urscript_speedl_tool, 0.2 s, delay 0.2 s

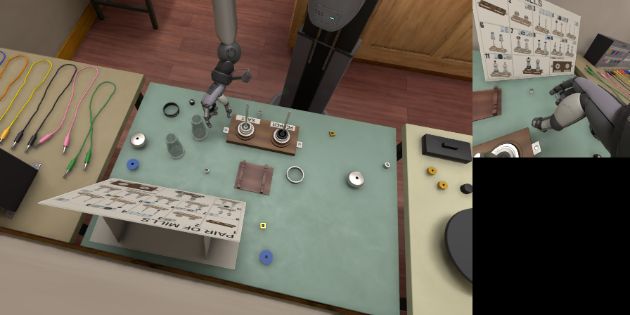R -42 756 468, 26 87 -43, -85 0 -52, 37, tips 13 5 104, 13 74 105, 5 36 63, -8 34 55. Base. Camera 897, 1 91 41, 100 -2 0

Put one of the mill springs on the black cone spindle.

speedl(in_tool([0.037, 0.089, 0.048, -0.10, 0.01, 0.20]), a=5)
rq_move(186)
set_thumb([0.000, 0.063, 0.000])
set_index([0.000, -0.061, 0.000])
set_middle([0.000, 0.000, 0.000])
set_ring([0.000, 0.000, 0.000])
set_base([0.000, 0.000, 0.00])
